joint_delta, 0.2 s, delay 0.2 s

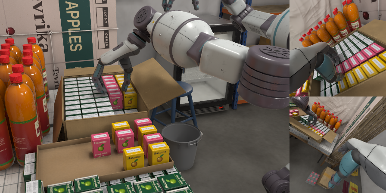R joints -25 79 106 119 96 -98 19, 451 -559 427, 0 0 -100, 100 0 0, 119, tips 21 -14 152, 30 130 154, 6 130 155. L joints 128 9 -85 84 55 -84 73, 841 -187 224, 4 1 -100, -100 3 -4, 52, tips 21 -21 153, 34 -93 155, 9 -94 155. Torso joints 315. Base. Camera 992 775 622, -24 -88 -41, -96 26 0

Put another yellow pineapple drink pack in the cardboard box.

R501501502500501498501500t500500500 L516507501504516497495499t501499500m500500500 T499 B500500500
